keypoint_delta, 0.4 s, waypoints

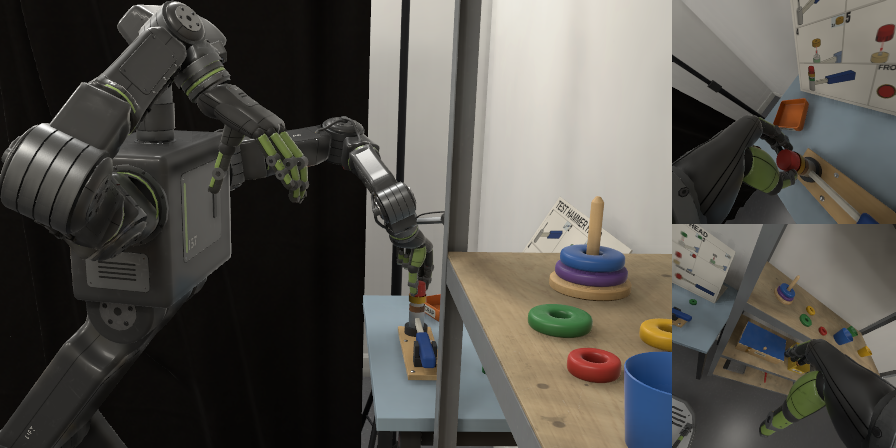R -102 212 1000, 0 100 0, 97 0 -23, 96, tips 15 -12 123, 21 106 124, 4 106 125, -13 107 122, -28 104 102. L 176 521 1508, 1 100 0, -42 0 -91, 25, tips 14 -24 125, 24 -63 126, 6 -64 125, -10 -41 57, -22 -41 52. Base. Camera 636, 0 25 97, 100 -1 0

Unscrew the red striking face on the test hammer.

R500500499t500500500r500500500 L501500498529499516466499487t503484497i499508497m500508497r499500500l501501500 B500500500
